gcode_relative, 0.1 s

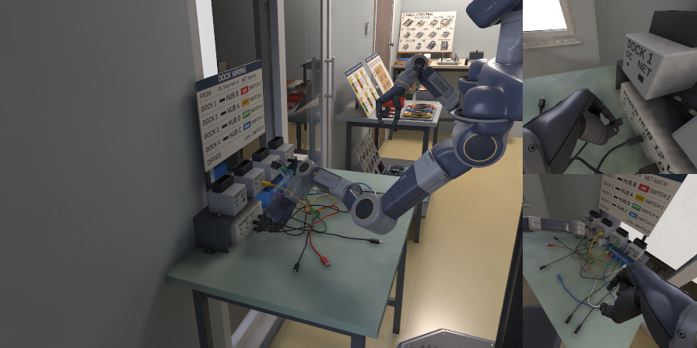R 364 -301 273, -16 34 -93, 91 42 0, 15, tips 15 26 124, 16 68 125, 7 44 74, -10 41 66, -21 39 60. L 666 177 35, 57 1 -82, 2 -100 0, 1, tips 16 -35 124, 16 -55 126, 6 -46 62, -11 -43 56, -22 -42 51. Base. Camera 113 1240 714, 42 -83 -38, -90 -43 -6

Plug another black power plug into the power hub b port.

T1 G91 G1 X0.0 Y0.0 Z0.0 A0.0 B0.0 C0.0 S15.1
T2 G91 G1 X0.6 Y0.2 Z-0.2 A0.0 B0.0 C0.0 S0.5
T2 M100 (thumb) -0.9 5.9 3.5
T2 M100 (index) -1.5 -5.7 3.4
